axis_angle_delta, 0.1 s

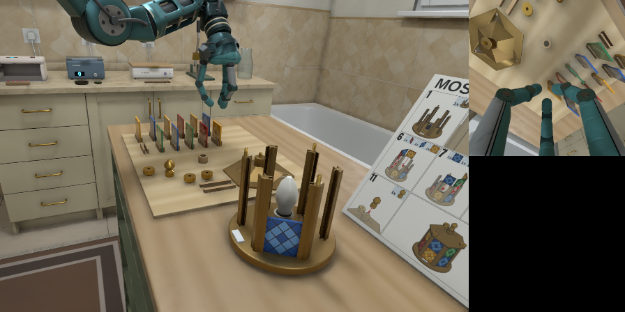R 528 -74 143, -2 -2 -100, 11 99 -2, 21, tips 0 -19 153, 16 9 153, -16 9 152. Base. Camera -6 -637 324, 68 63 -39, 70 -71 7

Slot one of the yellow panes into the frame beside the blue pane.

position: 1.8 6.4 -0.5; rotation: 0.09 -0.07 0.99 7.6; gripper: 2.1; index: 0.1 0.0 0.0; middle: 0.0 0.0 0.0
base: 0.0 0.0 0.0
